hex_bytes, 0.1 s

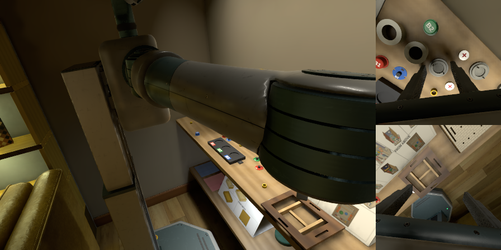R 263 413 463, 0 100 0, -47 0 -88, 128. L 265 634 1113, 0 100 0, 94 0 -35, 61. Base. Camera 652, -6 41 91, 99 14 0

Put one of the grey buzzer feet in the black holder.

8008008008008008000007FA8027FB81081A800B62800800800
